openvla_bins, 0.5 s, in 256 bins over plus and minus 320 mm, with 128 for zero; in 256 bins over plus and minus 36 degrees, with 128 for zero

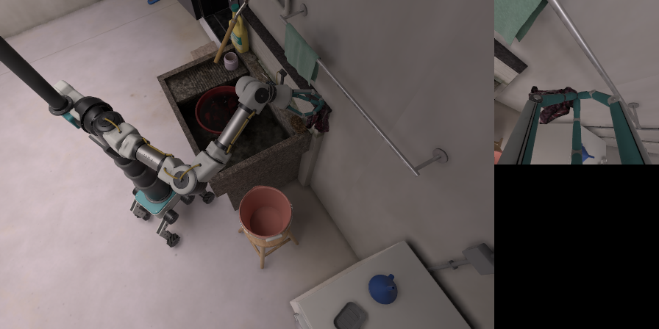R 268 -223 1088, 90 8 43, 32 55 -77, 1, tips 0 -6 199, 5 4 199, -6 4 198. Base. Camera 2230, -9 -42 -90

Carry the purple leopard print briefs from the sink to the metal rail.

128 128 128 128 128 128 107 128 128 128 128 128 128 128 128 128 128 128 128
